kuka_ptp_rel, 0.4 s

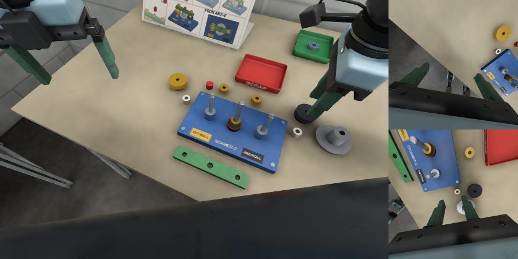R joints 135 64 -86 130 -75 99 9, 388 -271 136, -1 -1 -100, 85 -53 0, 40. L joints 140 39 -88 108 -72 98 -110, 469 164 185, 0 0 -100, 0 -100 0, 110. Torso joints 340. Camera 202 -9 404, 50 -6 -86, -13 -99 0

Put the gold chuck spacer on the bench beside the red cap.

R: PTP_REL {A1 2.53, A2 -16.20, A3 -0.84, A4 -6.77, A5 2.30, A6 -1.94, A7 9.40}
L: PTP_REL {A1 0.09, A2 -0.02, A3 0.05, A4 -0.03, A5 0.06, A6 0.07, A7 0.01}
